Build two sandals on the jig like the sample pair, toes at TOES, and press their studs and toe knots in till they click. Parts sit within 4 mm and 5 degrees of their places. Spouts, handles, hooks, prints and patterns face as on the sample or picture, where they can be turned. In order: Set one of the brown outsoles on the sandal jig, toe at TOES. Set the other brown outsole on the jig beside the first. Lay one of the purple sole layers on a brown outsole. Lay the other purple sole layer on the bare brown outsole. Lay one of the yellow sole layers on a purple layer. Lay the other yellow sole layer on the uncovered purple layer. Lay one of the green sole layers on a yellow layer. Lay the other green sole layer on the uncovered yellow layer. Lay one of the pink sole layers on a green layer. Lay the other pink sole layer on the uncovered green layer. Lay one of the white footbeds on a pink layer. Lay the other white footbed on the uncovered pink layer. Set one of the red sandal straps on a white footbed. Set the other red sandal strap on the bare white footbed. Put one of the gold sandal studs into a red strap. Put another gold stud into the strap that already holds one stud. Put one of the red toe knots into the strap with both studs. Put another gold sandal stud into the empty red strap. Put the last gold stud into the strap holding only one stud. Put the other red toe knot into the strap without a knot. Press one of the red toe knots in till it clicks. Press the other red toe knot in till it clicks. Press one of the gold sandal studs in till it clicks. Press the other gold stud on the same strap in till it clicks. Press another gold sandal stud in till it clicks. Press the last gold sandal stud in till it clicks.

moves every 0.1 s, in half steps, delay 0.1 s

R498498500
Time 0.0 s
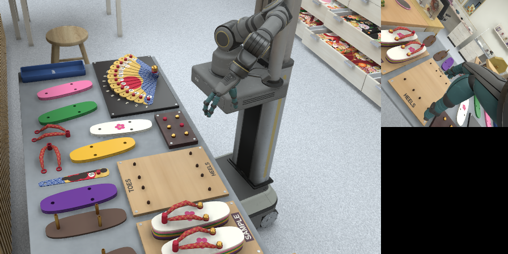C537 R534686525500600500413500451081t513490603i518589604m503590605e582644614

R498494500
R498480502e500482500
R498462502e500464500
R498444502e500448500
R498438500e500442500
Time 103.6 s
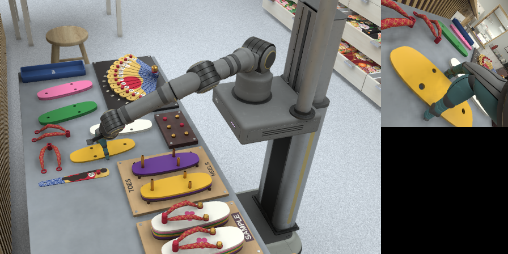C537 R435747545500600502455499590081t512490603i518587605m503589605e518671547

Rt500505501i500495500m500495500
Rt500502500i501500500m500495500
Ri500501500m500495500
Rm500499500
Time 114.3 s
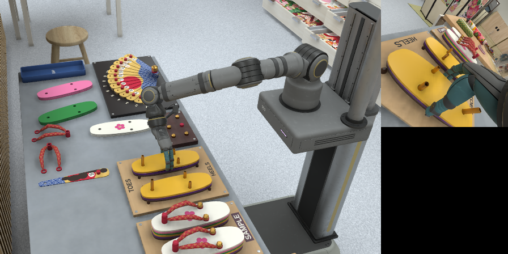C537 R492740526503600500533499405075t513494604i518582605m503582605e552667549

hold
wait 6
Rt500502500i500499500
Rt500499500i500499500m500499500
Ri500501500m500501500
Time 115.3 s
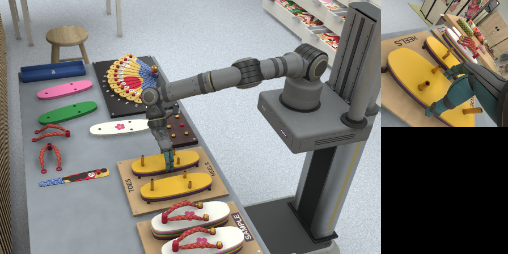C537 R492740526503600500533499405076t513494604i518582605m503582605e552667549

Rt500499500i500502500m500502500
Rt500498500i500503500m500503500
Rt500497499i500503500m500504500
Rt500497499i500505499m500506500
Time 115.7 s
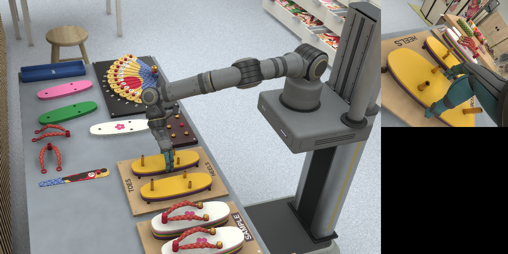C537 R492740526503600500533499405081t512491604i518585605m503585605e552667549

hold
hold
hold
hold
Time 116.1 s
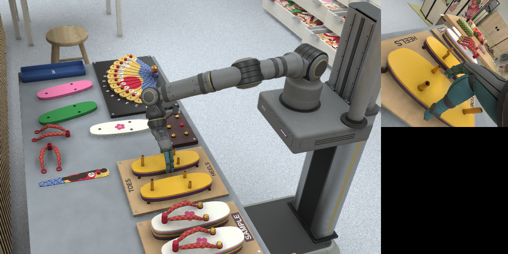C537 R492740526503600500533499405081t512489603i518589604m503590605e552667549

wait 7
R500492502
R500476502
R500454502
R500428502
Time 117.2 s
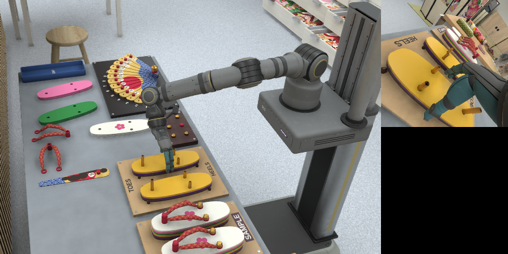C537 R492738526503600500533499405081t512489603i518589604m503590605e553666549

R500406500
R500392500
R500388502
R500390502
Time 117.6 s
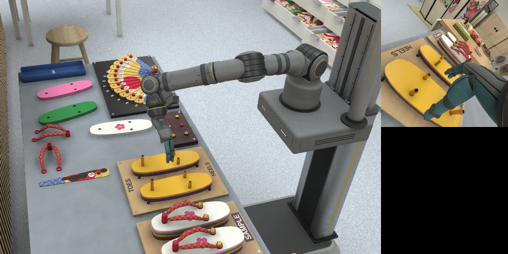C537 R492725526502600500532499405081t512489603i518589604m503590605e555658548

R500404502
R500424502
R500448502
hold
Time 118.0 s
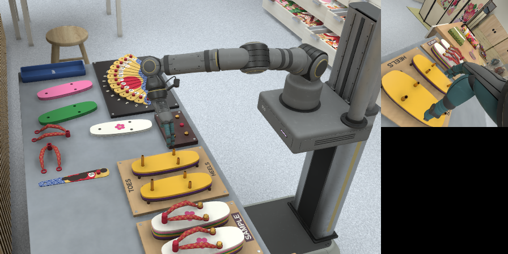C537 R492711526503600500533499405081t512489603i518589604m503590605e556653548

hold
hold
hold
hold
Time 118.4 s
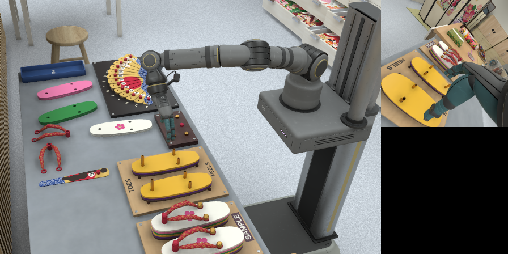C537 R492708526503600500533499405081t512489603i518589604m503590605e556651549

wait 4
R500498502502502500500
R498496502508506501500
R499492506518516501500
R499486508529526503500e525474480
R498478514537536506500e536468472
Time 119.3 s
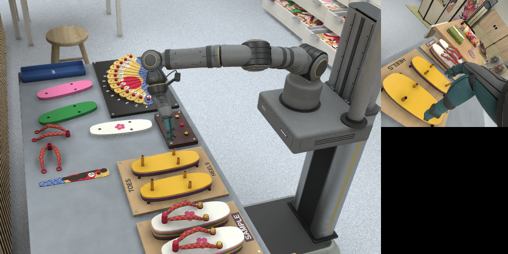C537 R491707527503600507527506404081t512489603i518589604m503590605e558650547

R499470520546546511500e547460466
R498456527551558516500e559454462
R498442535553568524500e570448460
R499424543552578534500e583442460
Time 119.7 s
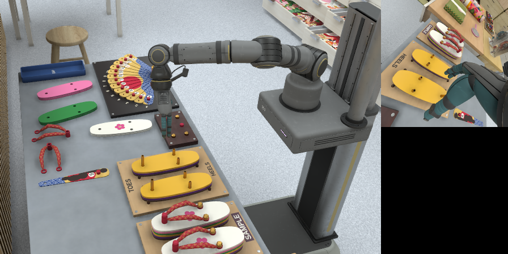C537 R491701531502595532498532405081t512489603i518589604m503590605e566643542

R501406553548586543500e595436464
R504388560539594554500e605432472
R510368571529598562500e615426487
R525348587509602563500e623416510
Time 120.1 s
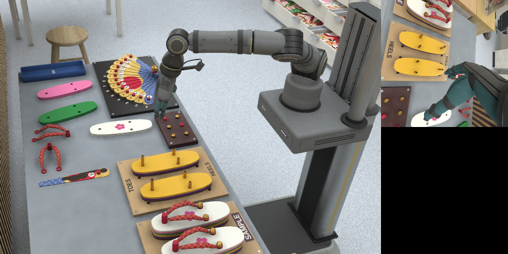C537 R492686540500585553447545428081t512489603i518589604m503590605e581633537

R545342612486606559500e627404542
R566362639464608549500e622396575
R577414659447610535500e609400608
R580482665436606517500e583410634
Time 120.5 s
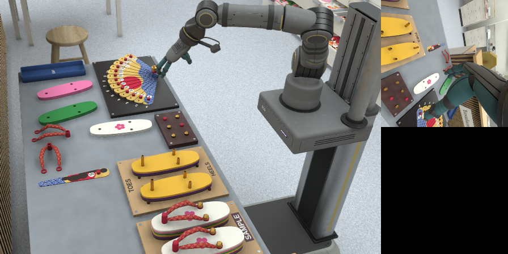C537 R500663558502591541407517467081t512489603i518589604m503590605e600618545

R567540647431586499500e550426654
R544556604433542487500e513442666
R514542550442486481500e479462668
R491526510452440482500
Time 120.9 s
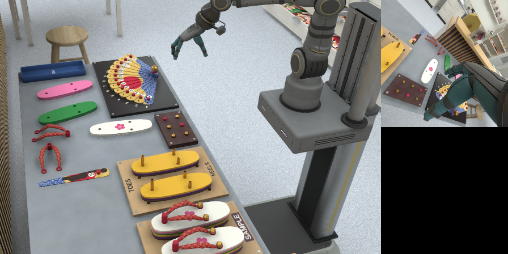C537 R509667575511599508401511496081t512489603i518589604m503590605e607609563

R475524486463408486500e418504643
R465530475472390492500e396522619
R458540466480380499500e381536587
R456554457485376505500e371550554
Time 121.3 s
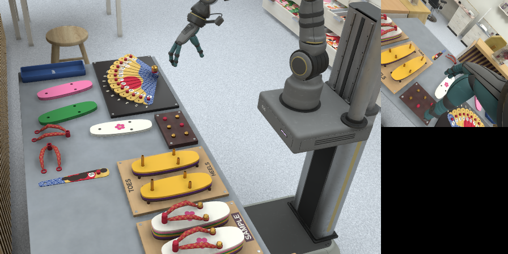C537 R505672572518598495419512442081t512489603i518589604m503590605e593609590

R457568450488376510500e368558524
R463584445490380514500e372566499
R468592442490384516500e383570477
R476596439492392515500e394572461
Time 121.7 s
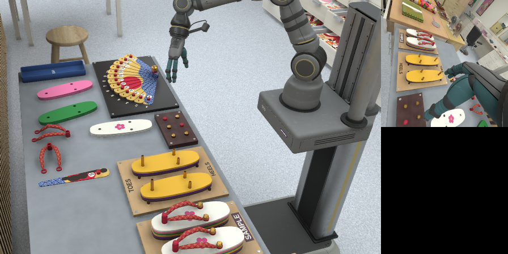C537 R499681566515599499463505407081t512489603i518589604m503590605e578615593

R484596438492398515500e409572450
R492590439492406515500e424568444
R498582441492416513500e438564441
R503572445494426511500e452556441
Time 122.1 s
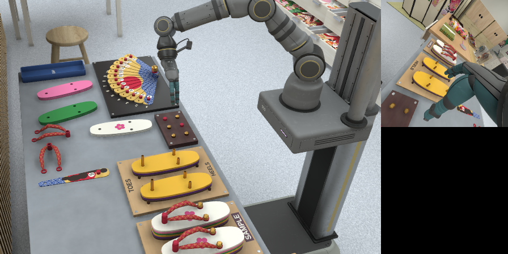C537 R496696557507600501516500401081t512489603i518589604m503590605e562627587

R506562450493436509500e463550447
R508550460495448509500e472540454
R507538470497460507500e482530464
R505524479497474505500e490520475
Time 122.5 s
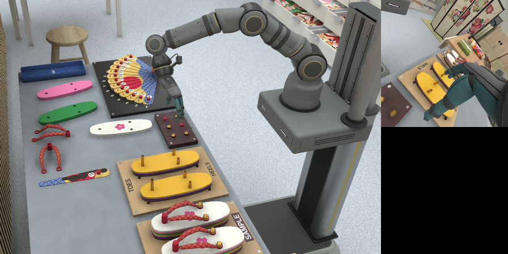C537 R497706548502600499550499414081t512489603i518589604m503590605e554636577

R502512489498486502500
hold
hold
R500500500
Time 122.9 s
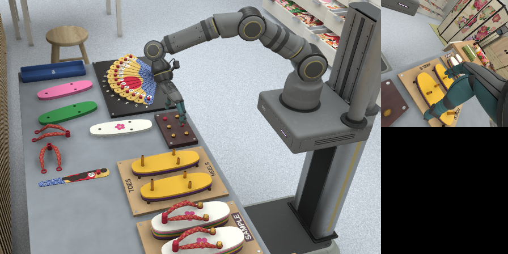C537 R497708547501600499556498417081t512489603i518589604m503590605e554637575

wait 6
B503497500
B508492500
B515485500
B522478500
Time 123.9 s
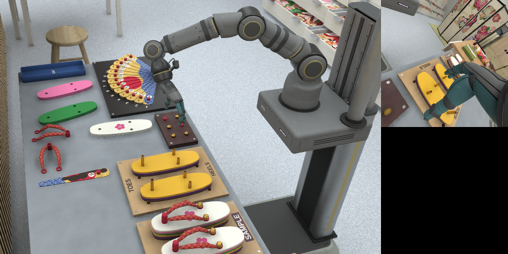C537 R495708548501600499556499417081t512489603i518589604m503590605e550637577

B528471500
B533466500
B538461500
B543457500
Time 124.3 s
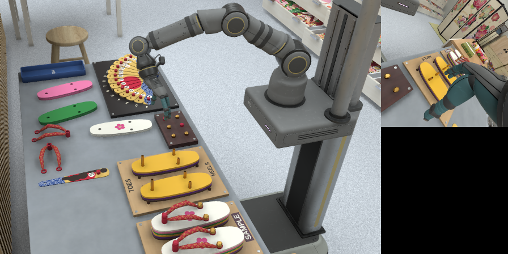C537 R482708555501600499556499417081t512489603i518589604m503590605e539637583

B546453500
B549450499
B551448499
B552447500
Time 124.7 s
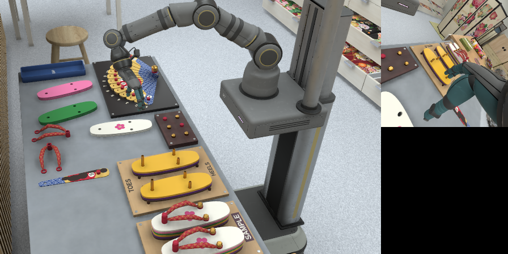C537 R456708568501600499556499417081t512489603i518589604m503590605e509637598

B552447500
B551447500
B550449500
B548452500
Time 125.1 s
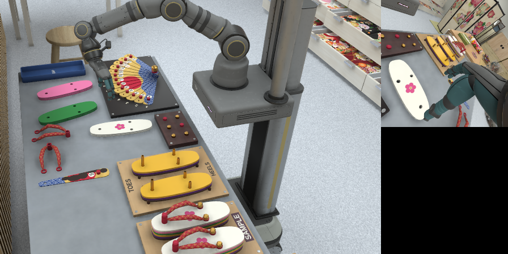C537 R429708582501600499556498417081t512489603i518589604m503590605e482637612

B544455499
B540459499
B535464500
B530470500
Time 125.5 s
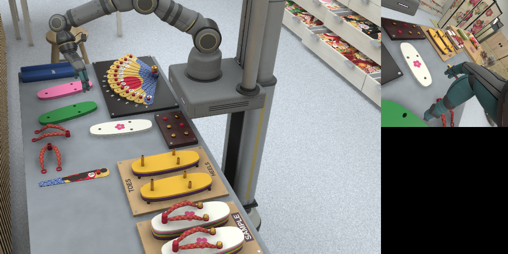C537 R406708594501600499555498417081t512489603i518589604m503590605e461637623

B523476500
B517483500
B511489500
hold
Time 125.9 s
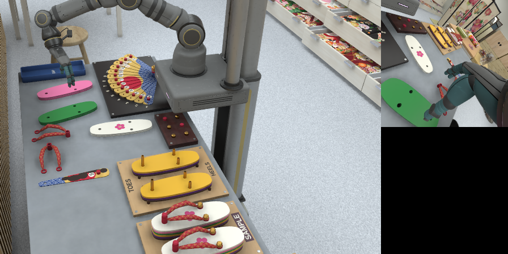C537 R395708600501600499555498417081t512489603i518589604m503590605e451637628

hold
hold
hold
hold
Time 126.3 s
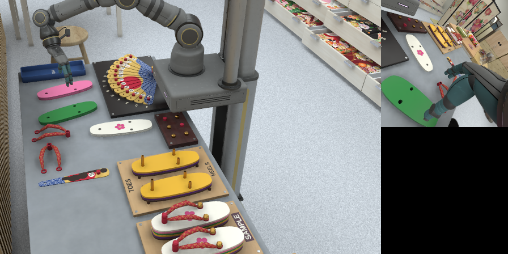C537 R394708600501600499555499417081t512489603i518589604m503590605e451637628

hold
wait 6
R500514500
R500530500
R500554500
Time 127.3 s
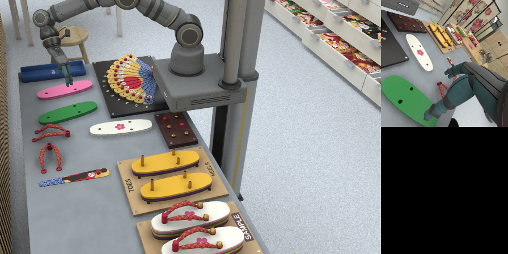C537 R394709600501600499555499417081t512489603i518589604m503590605e450638628

R500572502
R500584502
R500586502
R500574500
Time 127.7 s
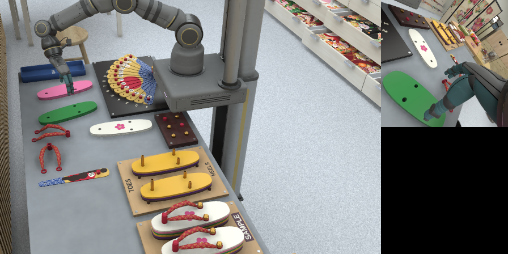C537 R394719600501600499555498417081t512489603i518589604m503590605e448641628

R500556500
R500534500
hold
hold
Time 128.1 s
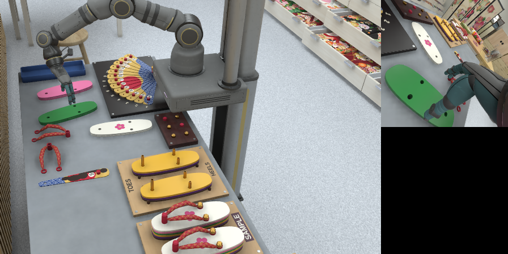C537 R394728600501600499555498417081t512489603i518589604m503590605e446646628

hold
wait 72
R498514500
R498528498
R495548497
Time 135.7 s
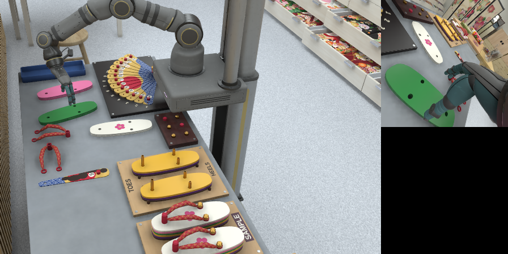C537 R394729600501600499555498417081t512489603i518589604m503590605e445648628

R493560497500498500500
R493566497
R496564499
R498554498
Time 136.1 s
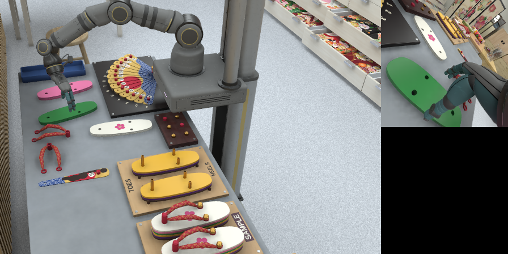C537 R393738599501600499556498417081t512489603i518589604m503590605e443655628

R500540500
R500524500
hold
hold
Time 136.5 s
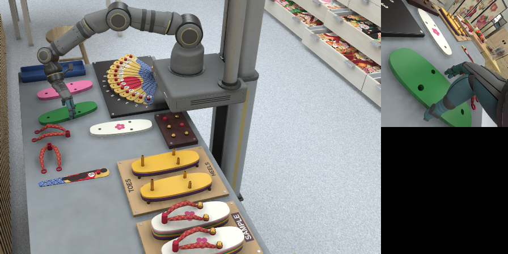C537 R393744599501600499556498417081t512489603i518589604m503590605e442659628

hold
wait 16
Rt500509501i500492501m500496500
Rt500510501i500491501m500495500
Rt500509501i500493501m500495500
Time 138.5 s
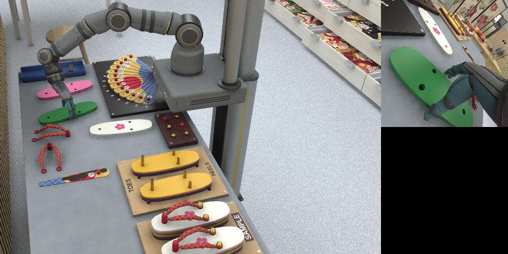C537 R393745599501600499556498417081t512491603i518587605m503589605e442659628

Rt500502500i500499500m500495500
Rm500495500
Rt500503501i500498501m500499501
Rt500505501i500496501
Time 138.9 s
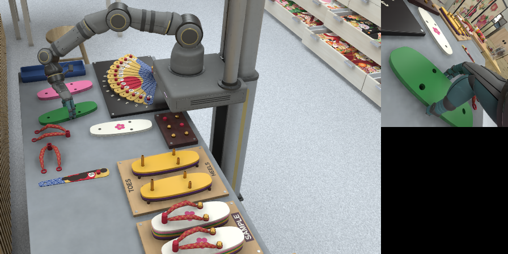C537 R393745599501600499556498417075t513496604i518583605m503583605e442659628

hold
R500494500m500499500
R500478500
R500456500
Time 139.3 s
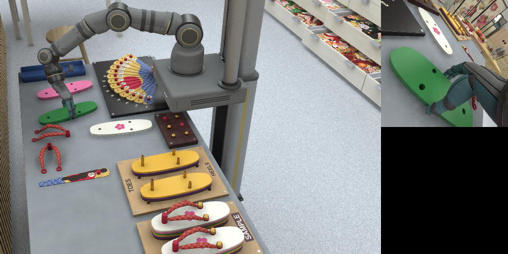C537 R393745599501600499556498417075t513496604i518583605m503584606e442658628

R498428500
R500402500
R504382497e526428496
R514376489e533420490
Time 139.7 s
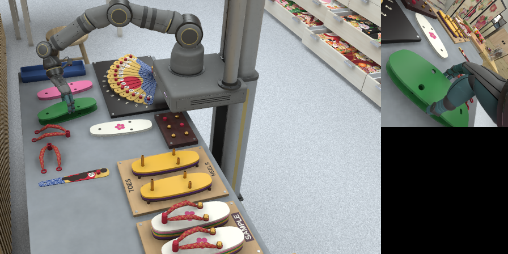C537 R393734599501600499556499417075t512496604i518583605m503584606e445650628

R536386470500502498500
R560406447500504498500
R583438425500506498500
R599466411500506498500
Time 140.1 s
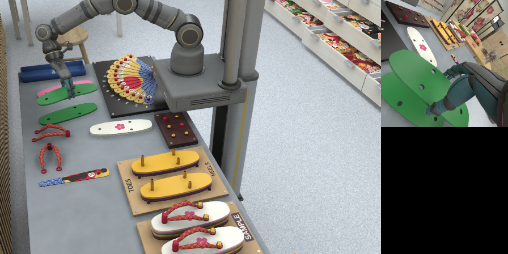C537 R398717594501600499555498417075t512496604i518583605m503584606e452636625

R608486403502506498500
R611496400502508498500
R611498398
R613500398500508500500
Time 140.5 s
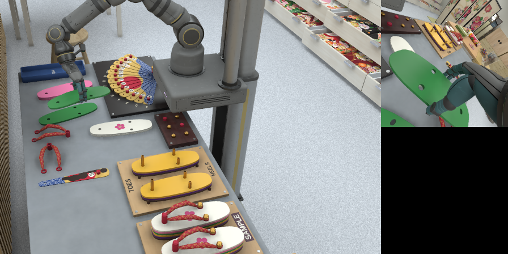C537 R414714579502600499552499414075t512496604i518583605m503584606e461626621

R611500398500508500500
R611500400500508500500
R611498400500508498500
R611498400
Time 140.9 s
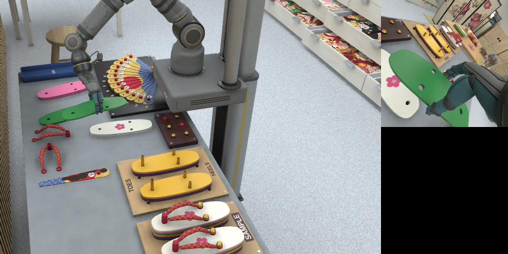C537 R432714563501600500548499412075t512496604i518583605m503584606e469620618

R611498400500506498500
R613498400500506498500
R611498400500508498500e539490465
R611498400500508498500
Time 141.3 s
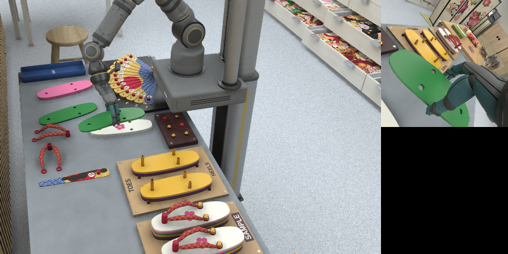C537 R449714547502600500545499411075t512496604i518583605m503584606e475618613

R611498400500508500500
R611498400500508500500
R611498400500508500500
R611498398498508498500
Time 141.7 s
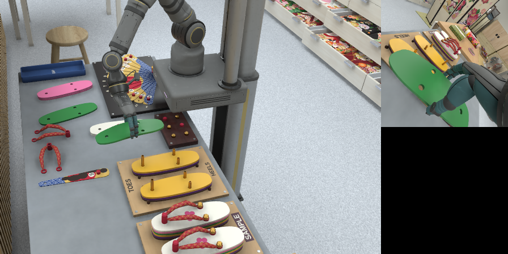C537 R464714534502600500542499409075t512496604i518583605m503584606e479618608

R611498398498508498500
R611498398498508498500
R611498400
R608500403500506498500
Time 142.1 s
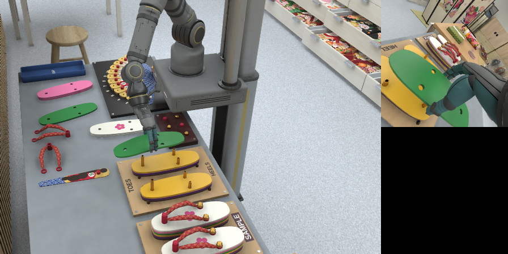C537 R481714518503600500538499407075t512496604i518583605m503584606e484620601

R601512410500506500500
R586522423500506500500
R562534445498506500500
R537534467
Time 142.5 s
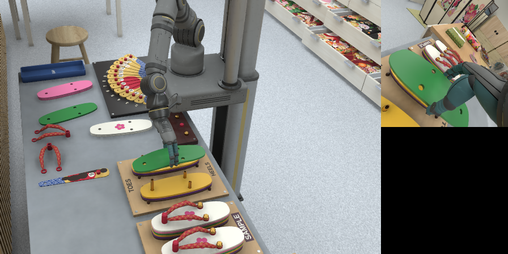C537 R497716503503600501535499406075t512496604i518583605m503584606e491625591

R516526485
hold
hold
hold
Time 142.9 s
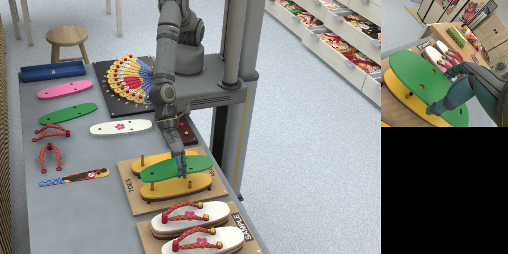C537 R501721499503600500533499406075t512496604i518583605m503584606e493629587

hold
R498508502498500502500
R498516502499498504500
R500522502499498506500
R500522502499500506500
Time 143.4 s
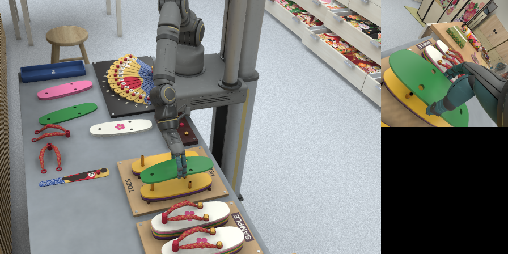C537 R501722499502600499533498406075t512496604i518583605m503584606e492629586

hold
hold
R498502502
hold
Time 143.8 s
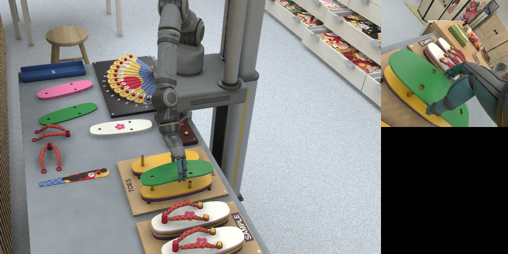C537 R502725499500600499533499406075t512496604i518583605m503584606e493630585

hold
hold
R498504502
R498512502
R498520502
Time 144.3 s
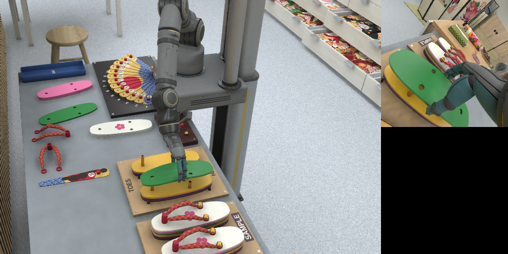C537 R502725499500600499533499406075t512496604i518583605m503584606e492630585

R498526502
R498528502
R498530502
R498532502
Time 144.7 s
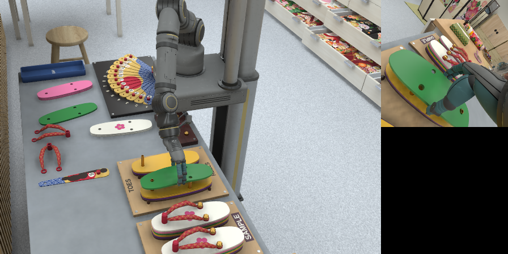C537 R502730499500600499533499406075t512496604i518583605m503584606e491633584

R498536500
R500538500
R498538500
R498528502
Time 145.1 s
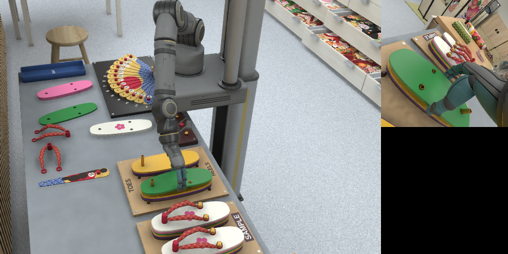C537 R502736499500600499533499406075t512496604i518583605m503584606e488637582

R498516502500498500500
hold
hold
R498498502500500500500
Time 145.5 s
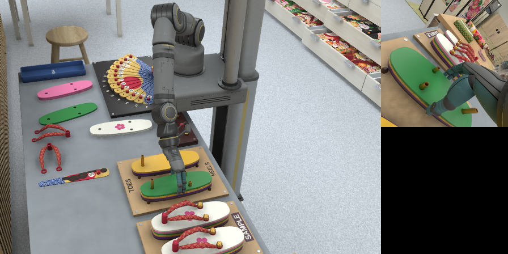C537 R502738499500600499534499406075t512496604i518583605m503584606e487638581

hold
Rt500504501i499498501
Rt500501500i500499500
Rt500499500i501500500m500501500
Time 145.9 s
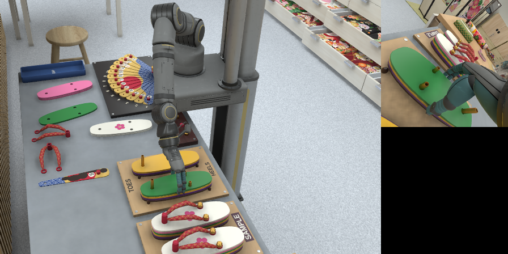C537 R502738499499600499534499406075t513496604i518584605m503584606e487638581

Rt500498500i500501500m500502500
Rt500498500i500502500m500502500
Rt500498500i500502500m500503500
Rt500494499i500505499m500504500
